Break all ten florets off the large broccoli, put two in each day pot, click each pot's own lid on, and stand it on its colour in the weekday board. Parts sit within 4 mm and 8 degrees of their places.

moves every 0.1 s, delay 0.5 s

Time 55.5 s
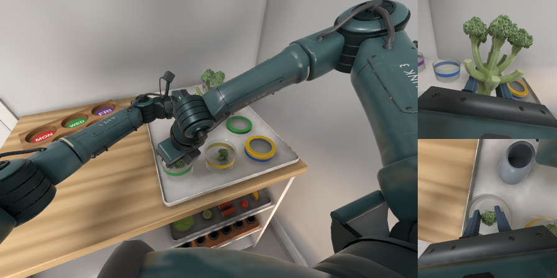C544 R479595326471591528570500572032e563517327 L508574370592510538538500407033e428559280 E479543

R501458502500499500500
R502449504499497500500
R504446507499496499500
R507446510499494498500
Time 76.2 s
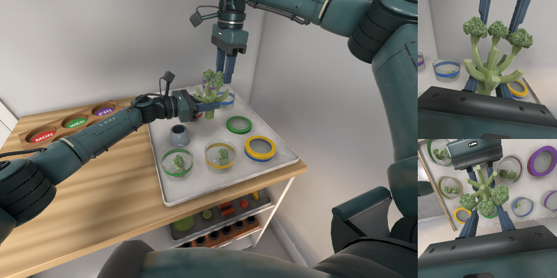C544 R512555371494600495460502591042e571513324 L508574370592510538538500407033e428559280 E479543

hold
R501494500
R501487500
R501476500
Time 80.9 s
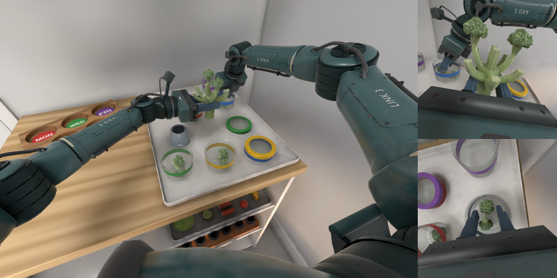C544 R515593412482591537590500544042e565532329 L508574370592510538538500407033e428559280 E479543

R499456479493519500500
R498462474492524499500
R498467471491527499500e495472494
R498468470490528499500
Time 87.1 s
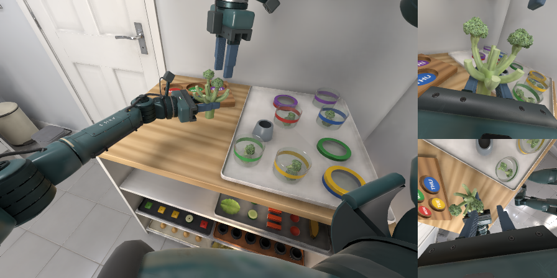C543 R510544354494600496540499409042e577499316 L508574370592510538538500407033e428559280 E479543

B501498500
B502498500
B503498500
B503498500
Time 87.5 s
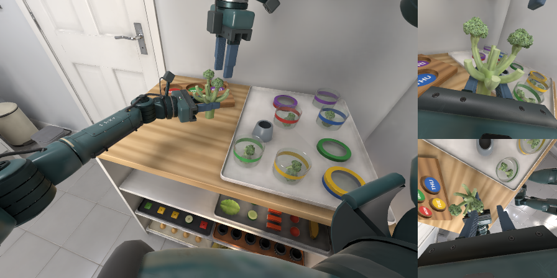C543 R510544354493600496540499409042e577499316 L508574370592510538538500407033e428559280 E479543

B503497500
B503497500
B504497500
B504497500
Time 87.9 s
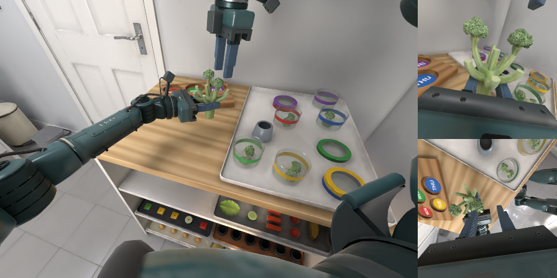C544 R510544354493600496540499409042e577499316 L508574370592510538538500407033e428559280 E479543

B504497500
B504497500
B504496500
B504496501
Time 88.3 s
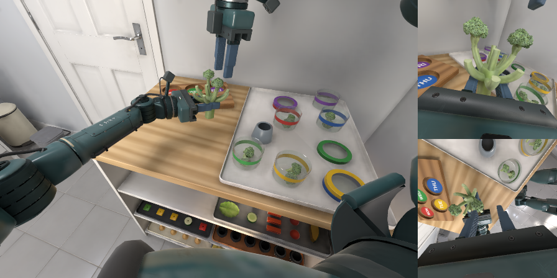C544 R510544354493600496540499409042e577499316 L508574370592510538538500407033e428559280 E479543

B504496501
B504497500
B504497499
B504496500
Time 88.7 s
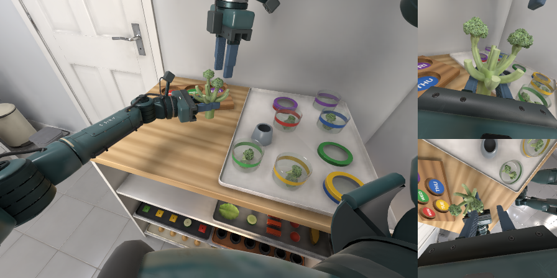C544 R510544354494600496540499409042e577499316 L508574370592510538538500407033e428559280 E479543

B505496500
B505496500
B504497500
B503497500
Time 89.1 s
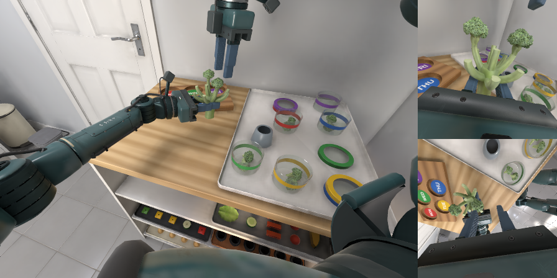C544 R510544354494600496540499409042e577499316 L508574370592510538538500407033e428559280 E479543

B503497500
B504497500
B504497500
B503498500
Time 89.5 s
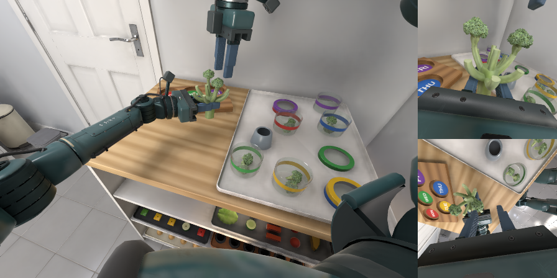C544 R510544354494600496540499409042e577499316 L508574369592510538538500407033e428559280 E479543

B502498500
B502498500
B502498500
B502499500
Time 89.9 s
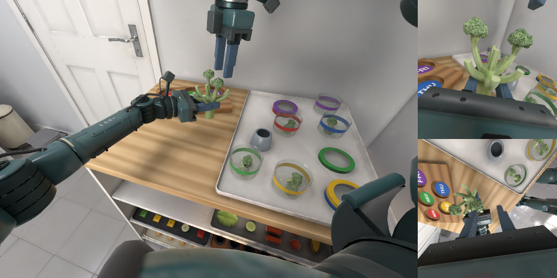C544 R510544354493600496540499409042e577499316 L508574370592510538538500407033e428559280 E479543

B502499500
hold
hold
hold
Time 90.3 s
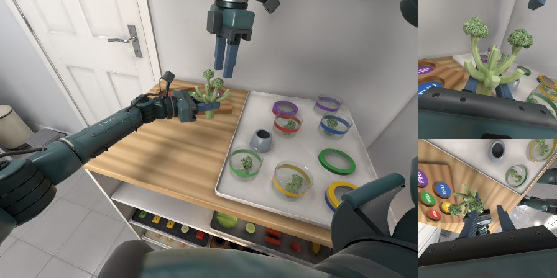C543 R510544354494600496540499409042e577499316 L508574370592510538538500407033e428559280 E479543

hold
hold
R500501502
R500506510
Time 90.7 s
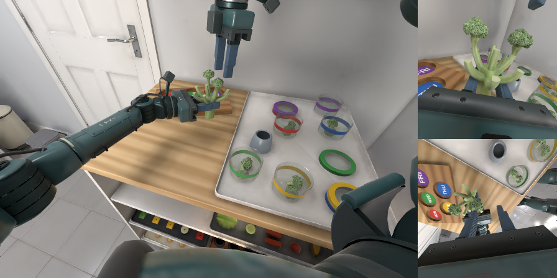C544 R510544354494600496540499409042e577499316 L508574369592510538538500407033e428559280 E479543

R500513518499501499500
R500519518
R499521512499501500500
R499521505
R500519501
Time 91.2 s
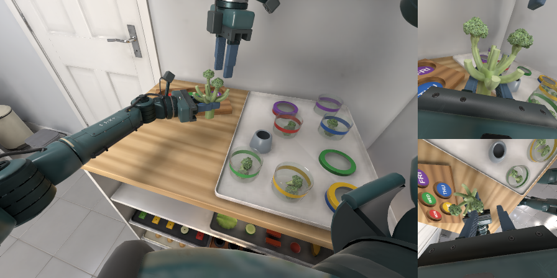C544 R510544355493600496540499409042e577499316 L508574370592510538538500407033e428559280 E479543

R500511500
R500504500
hold
R499500499500500500479
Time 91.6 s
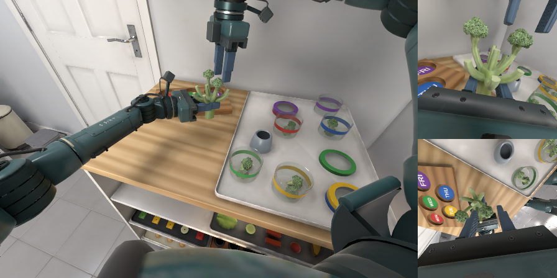C544 R510550361494600494540497408042e574503319 L508574370592510538538500407033e428559280 E479543

hold
hold
hold
hold
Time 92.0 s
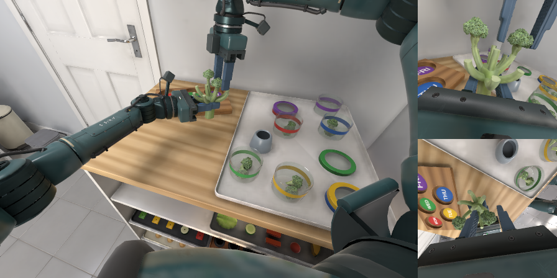C544 R510556361494600494539497408042e574505320 L508574370592510538538500407033e428559280 E479543

hold
R501494500
R501487500
R502476501
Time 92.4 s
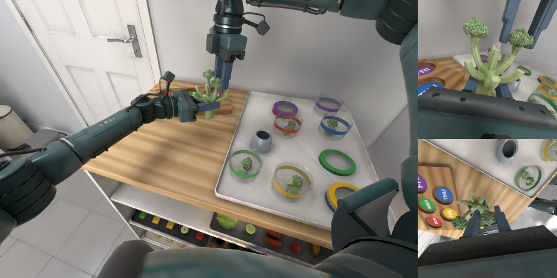C544 R510556361494600495539497408032e574505320 L508574369592510538538500407033e428559280 E479543

R506473502501499499500
R523484508502496497500
R542500514504494496500
R552512517504493495500
R553515517504493495500e528507492
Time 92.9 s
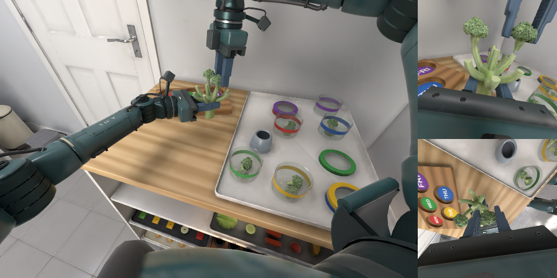C544 R510552361494600494539497408031e574504320 L508574370592510538538500408033e428559280 E479543

R552516517505492494500
R552516517505492494500
R552516517505493494500
R552516517505493495500
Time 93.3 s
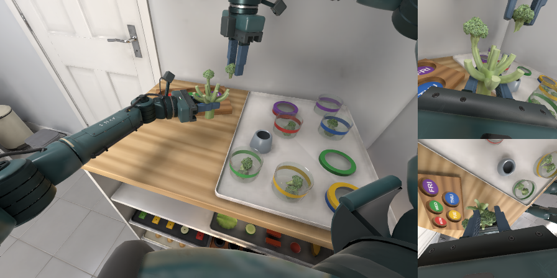C544 R522548365498600498545499410031e577503318 L508574370592510538538500408033e428559280 E479543

R552516517505493495500
R552516517505492494500
R552516517505492494500
R552516516505493494500
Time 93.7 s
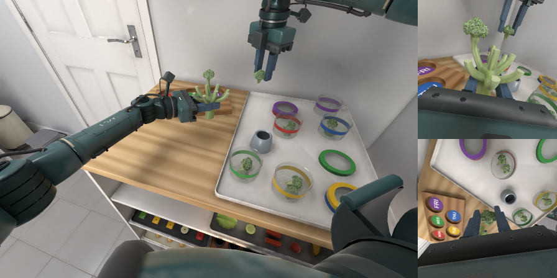C544 R543554373505600504554501416031e589507315 L508574370592510538538500407033e428559280 E479543

R552515516505493495500
R552515517504493495500
R552515517505493494500
R551516517505492494500
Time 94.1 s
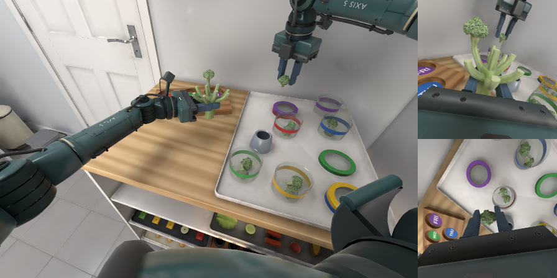C544 R561560379510599511562502422031e598513311 L508574370592510538538500407033e428559280 E479543

R551515517505492495500
R551514517505493495500
R550514516505493494500
R546513515505493495500
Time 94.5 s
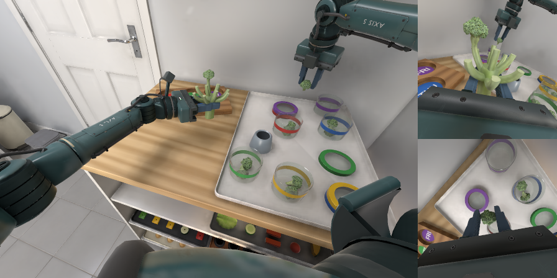C544 R583567387516597519570502429031e605518308 L508574370592510538538500407033e428559280 E479543

R536510512504495496500
R525507508503497497500
R512503505
hold
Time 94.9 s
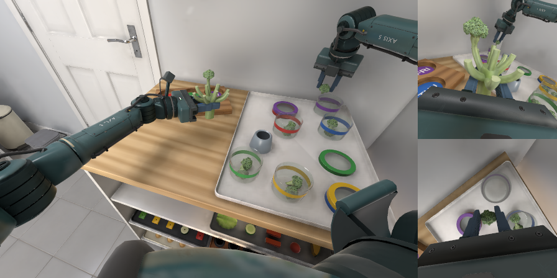C544 R606574395521594528579501438031e609523306 L508574370592510538538500408033e428559280 E479543

hold
hold
hold
R498511503
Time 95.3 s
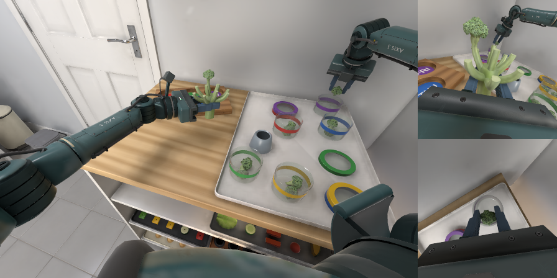C544 R619578400523591533583500444031e609527306 L508574370592510538538500408033e428559280 E479543

R497522507500499501500
R498530506
R500531503
R500528500
R500523499
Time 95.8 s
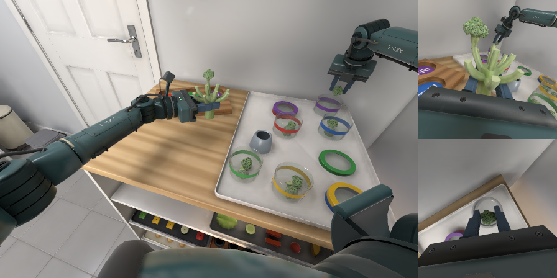C544 R620578400523591534583500444031e609527306 L508574370592510538538500407033e428559280 E479543

R500513500
R500505500
hold
hold
